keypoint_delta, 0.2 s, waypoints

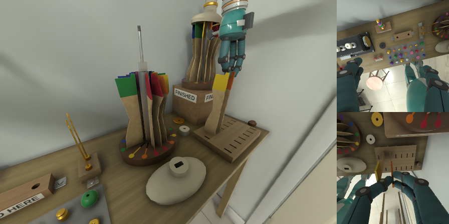R 190 47 367, 13 99 -8, 80 -6 59, 0, tips 0 -8 145, 12 8 146, -12 7 146. L -380 -72 24, 0 100 1, 95 0 33, 126, tips 0 75 145, 12 -74 147, -12 -74 147. Base. Head -19 27. Camera 1055, 0 45 89, 100 0 0

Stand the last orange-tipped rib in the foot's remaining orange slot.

R500493500t500520488i500484492m500484492 L500500500 B500500500 E500499
